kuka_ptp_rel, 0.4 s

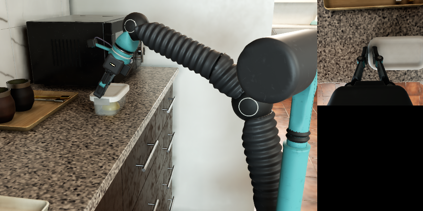R joints -30 9 59 8 82 -14, 527 310 984, 36 37 -86, 71 -70 0, 11. Torso joints 137. Camera -418 728 1274, 79 -53 -31, -56 -83 -1

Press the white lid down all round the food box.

PTP_REL {A1 -0.06, A2 0.50, A3 -1.59, A4 -0.05, A5 1.06, A6 0.20}
GRIP(0.3)
